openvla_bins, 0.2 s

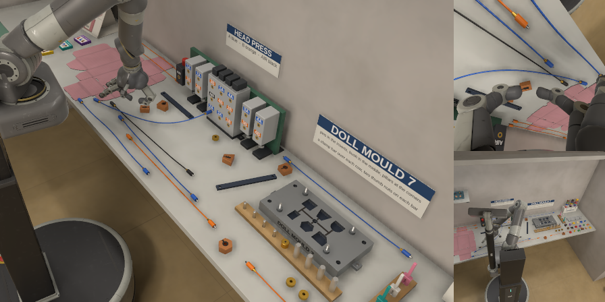R -355 -196 1716, -10 57 81, -95 -29 9, 25, tips 0 -25 158, 30 124 157, 0 23 160, -30 125 157. Base. Camera 1107, 6 -75 -66

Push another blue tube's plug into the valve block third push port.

108 128 132 128 119 117 42 128 128 128 128 128 128 128 128 128 128 128 128 128 128 128
